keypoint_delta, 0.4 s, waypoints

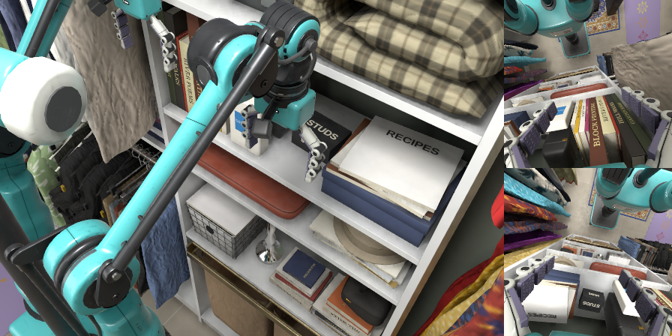R 50 606 559, 0 100 0, -78 0 63, 116. L -215 581 828, 0 100 0, -78 0 63, 116. Camera 1450, 0 74 67, 100 0 0

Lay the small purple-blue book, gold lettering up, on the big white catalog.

R500507500 L500507500
